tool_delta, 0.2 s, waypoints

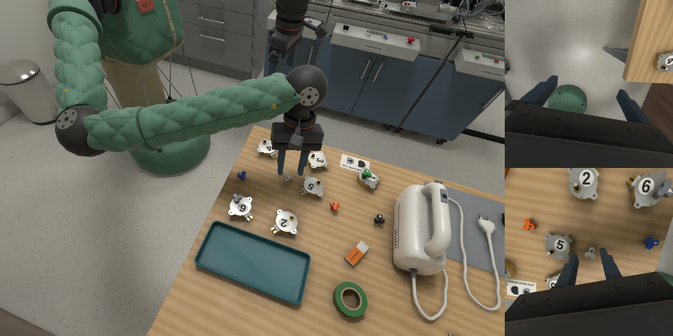R 121 511 373, 0 96 -26, -100 0 -1, 40. L 108 436 679, 0 100 0, -50 0 -86, 110. Camera 560, 4 81 59, 100 -5 0

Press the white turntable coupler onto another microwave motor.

R494500518 L500500500500500500500
